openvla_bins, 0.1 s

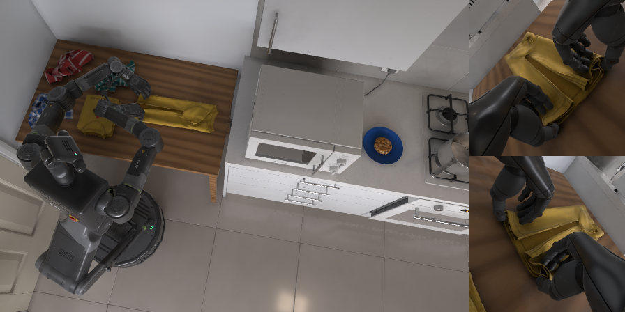R -521 -217 1799, 2 31 95, 92 -38 10, 18, tips 15 31 124, 21 64 125, 4 64 125, -12 60 122, -28 63 109. L -502 -327 1839, 2 36 93, -89 -41 18, 25, tips 15 -25 125, 21 -65 125, 4 -65 125, -12 -65 121, -28 -66 109. Base. Camera 2441, 5 -34 -94

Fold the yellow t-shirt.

129 128 128 128 128 128 33 128 128 128 128 127 128 128 126 128 128 127 128 128 127 128 129 129 128 128 128 128 41 128 127 128 128 130 128 128 129 128 128 129 128 128 130 128 128 128 128
